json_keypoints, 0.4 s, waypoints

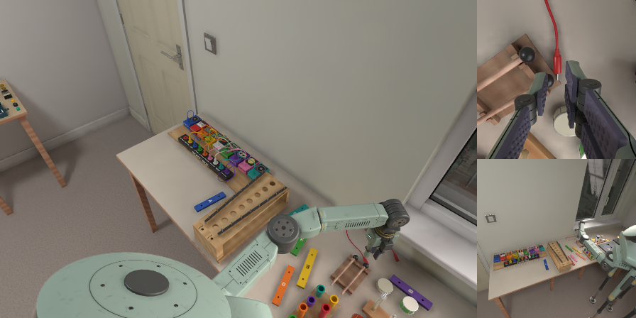R 593 -582 77, 0 0 -100, 23 -97 0, 18. Base. Camera 1 -143 1108, 71 6 -70, 7 -100 -1
{"arm": {"points": [592.9, -581.2, 197.0, 588.4, -562.9, 76.9, 597.1, -600.3, 77.0]}, "base": [0.0, 0.0, 0.000]}

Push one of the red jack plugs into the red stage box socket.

{"arm": {"points": [608.9, -578.0, 143.9, 604.1, -559.7, 23.9, 613.3, -597.0, 23.9]}, "base": [0.1, 0.1, 0.000]}
